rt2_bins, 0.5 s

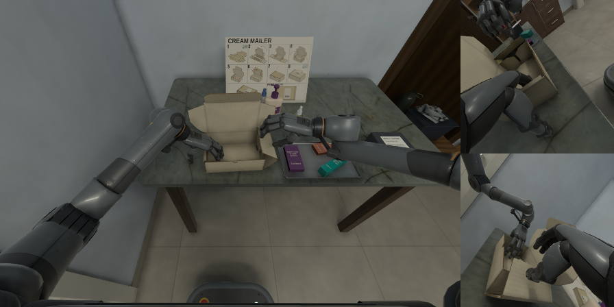R 573 -135 881, 17 61 -78, 19 75 63, 45, tips 17 16 124, 26 77 125, 6 78 124, -15 78 121. L 571 101 766, -1 0 -100, -12 99 0, 94, tips 17 4 123, 29 -101 124, 6 -113 122, -17 -98 121. Base. Head 0 50. Camera 126 0 1332, 64 0 -76, 0 -100 0

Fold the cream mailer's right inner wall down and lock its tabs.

0 144 119 88 142 125 181 137 128 128 128 128 128 128 128 128 128 128 128 128 128 124 128 133 129 131 68 128 128 128 128 131 129 128 138 129 128 129 128 128 128 128 128 128
